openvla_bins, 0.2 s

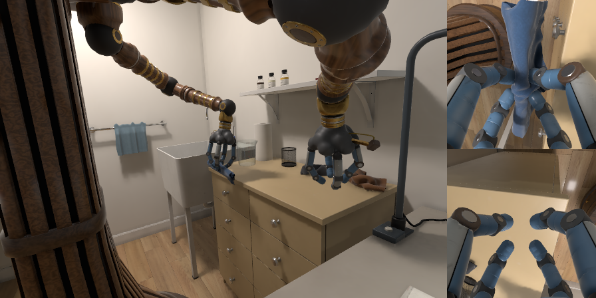R 339 91 697, 20 89 41, -96 9 27, 40, tips 0 -30 179, 30 0 179, 0 30 178, -30 0 178. L -19 81 1100, -14 99 6, 25 -3 97, 26, tips 0 23 178, 22 0 177, 1 -23 178, -25 1 178. Base. Camera 494, -7 -98 -18

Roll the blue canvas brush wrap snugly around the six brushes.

128 128 128 128 128 128 52 128 128 128 128 128 128 128 128 128 128 128 128 126 134 131 127 128 130 31 128 128 128 128 128 128 128 128 128 128 128 128 128 128 128
